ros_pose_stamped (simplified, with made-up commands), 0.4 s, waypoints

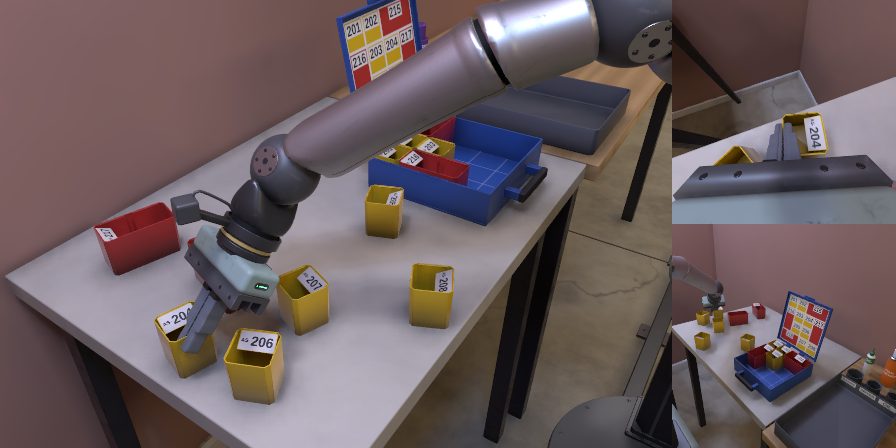R 613 -521 55, 61 -20 -77, -29 -96 2, 1. Camera 891 -95 540, -65 -50 -57, -59 81 -3
pose: {position: {x: 0.6134, y: -0.5211, z: 0.0546}, orientation: {x: 0.930, y: -0.133, z: 0.337, w: 0.059}}
gripper: {position: 0.0009}

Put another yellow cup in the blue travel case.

pose: {position: {x: 0.5827, y: -0.5186, z: 0.1190}, orientation: {x: 0.931, y: -0.127, z: 0.338, w: 0.057}}
gripper: {position: 0.0002}
